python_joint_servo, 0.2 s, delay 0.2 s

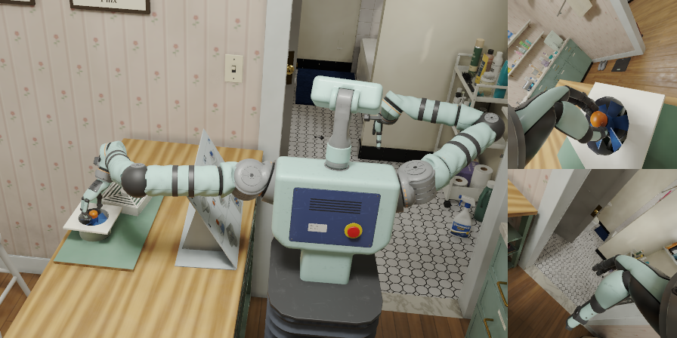R joints 101 77 -73 129 -133 95 -131, 444 -175 272, 0 0 -100, 100 0 0, 81, tips 13 -10 103, 18 89 104, 3 90 105. L joints -44 85 32 82 108 -123 172, 137 735 91, 0 0 -100, 88 -47 0, 30, tips 13 -18 105, 20 -61 105, 5 -61 105. Torso joints 270. Base. Camera -1337 172 1207, 85 3 -52, 7 -100 5
right.servo_j([1.768, 1.343, -1.271, 2.244, -2.319, 1.660, -2.287])
right.gripper.move(0.081)
right.move_thumb(0.013, -0.010, 0.103)
right.move_index(0.018, 0.089, 0.104)
right.move_middle(0.003, 0.090, 0.105)
left.servo_j([-0.763, 1.480, 0.560, 1.426, 1.887, -2.151, 3.000])
left.gripper.move(0.030)
left.move_thumb(0.013, -0.018, 0.105)
left.move_index(0.020, -0.061, 0.105)
left.move_middle(0.005, -0.061, 0.105)
torso.move(0.270)
base.move(0.000, 0.000, 0.000)

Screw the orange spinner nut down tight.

right.servo_j([1.768, 1.344, -1.271, 2.245, -2.318, 1.660, -2.287])
left.servo_j([-0.770, 1.464, 0.579, 1.446, 1.858, -2.147, 2.966])
left.gripper.move(0.007)
left.move_thumb(0.013, -0.026, 0.105)
left.move_index(0.020, -0.053, 0.105)
left.move_middle(0.006, -0.058, 0.105)
